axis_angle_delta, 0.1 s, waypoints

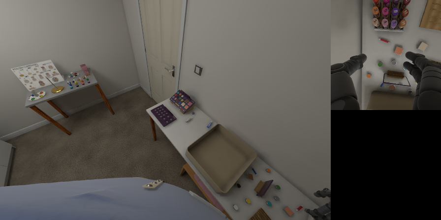R 396 -768 159, 1 -7 -100, -86 51 -4, 103, tips 0 -63 176, 15 62 178, -15 61 178. Base. Camera 125 14 968, 61 22 -76, 33 -95 -1

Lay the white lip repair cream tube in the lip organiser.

position: 2.5 5.1 0.0; rotation: -0.75 0.18 0.63 1.5; gripper: 10.3; thumb: 0.0 0.0 0.0; index: 0.0 0.0 0.0; middle: 0.0 0.0 0.0
base: 0.0 0.0 0.0
